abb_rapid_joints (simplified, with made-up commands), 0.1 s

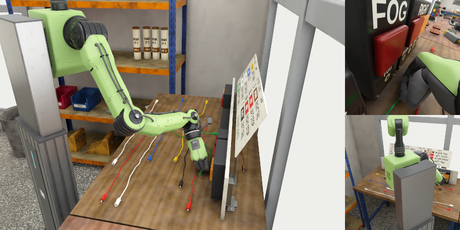R joints -8 39 86 -94 144, 318 -551 1, 24 -27 -93, -73 -68 1, 0, tips 17 39 106, 19 51 108, 7 44 68, -10 41 61. Torso joints 773. Base. Camera -433 -1111 697, 63 64 -44, 72 -70 0
MoveAbsJ [-7.6,39.4,85.8,-94.3,143.6], v10, fine, tool0;
g_MoveTo 0.0;
Set_thumb [17.2,39.1,105.8];
Set_index [19.2,50.8,107.7];
Set_middle [6.7,44.1,68.1];
Set_ring [-9.8,41.4,60.7];
Set_torso [772.9];
Set_base [0.0,0.0,0.0];

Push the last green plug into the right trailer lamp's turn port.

MoveAbsJ [-8.8,38.8,86.9,-94.2,144.5], v60, fine, tool0;
Set_thumb [17.8,41.9,104.4];
Set_index [20.0,48.3,106.2];
Set_ring [-9.8,40.9,61.4];
